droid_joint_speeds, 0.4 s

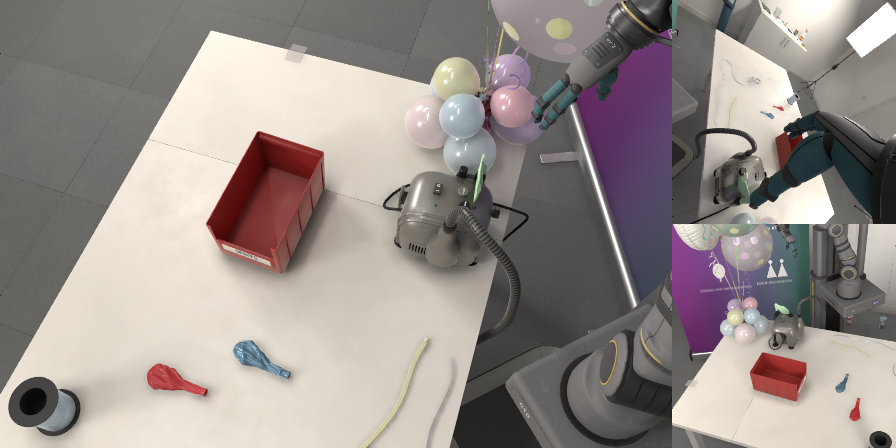R joints 133 14 26 60 32 115 -96, 8 -335 471, 0 0 -100, 100 0 0, 81, tips 13 -10 103, 18 89 104, 3 90 105. Torso joints 531. Camera 516 20 1184, -17 -42 -89, -90 43 -3

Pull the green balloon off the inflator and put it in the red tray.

[-0.02, -0.38, -0.01, 0.56, -0.02, -0.44, 0.00, 0.15, 0.000, 0.027, 0.003, 0.000, -0.027, 0.002, 0.000, -0.030, 0.000, 0.000]
